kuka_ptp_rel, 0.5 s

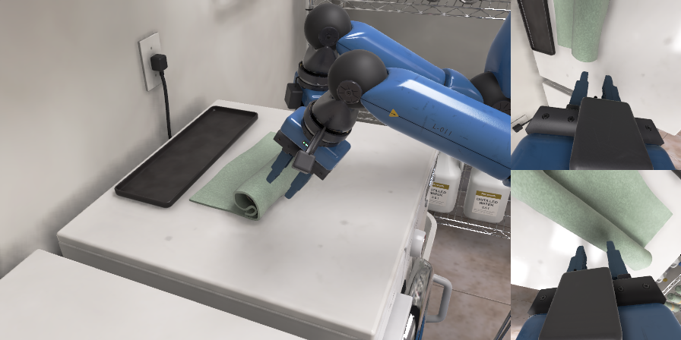R joints 15 12 111 -7 -113 -15, 497 -349 91, 13 -14 -98, -6 -99 14, 38. L joints -38 33 77 5 -80 -99, 579 -201 109, 34 -37 -87, -59 64 -50, 28. Torso joints 701. Base. Camera 773 442 560, -19 -82 -54, -97 25 -5

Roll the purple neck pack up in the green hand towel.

R: PTP_REL {A1 1.66, A2 1.41, A3 -7.70, A4 4.04, A5 0.99, A6 0.49}
R: GRIP(54.0)
L: PTP_REL {A1 0.01, A2 0.19, A3 -0.44, A4 0.01, A5 0.17, A6 -0.02}
